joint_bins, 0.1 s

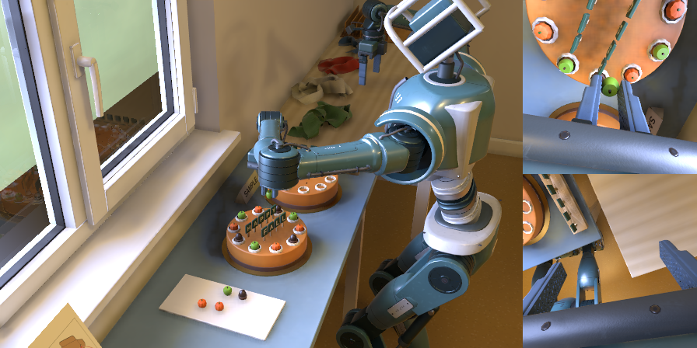R joints 117 75 -91 121 -70 108 -130, 338 -319 304, 0 0 -100, 0 -100 0, 110. L joints 99 55 -104 117 -89 82 -23, 403 223 143, 1 0 -100, 100 9 1, 20. Torso joints 375. Base. Camera -308 1497 1070, 43 -74 -51, -87 -50 -1

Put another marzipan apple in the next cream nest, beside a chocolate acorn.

128 128 128 128 128 128 128 255 127 114 129 128 129 127 142 41 128 128 128 128
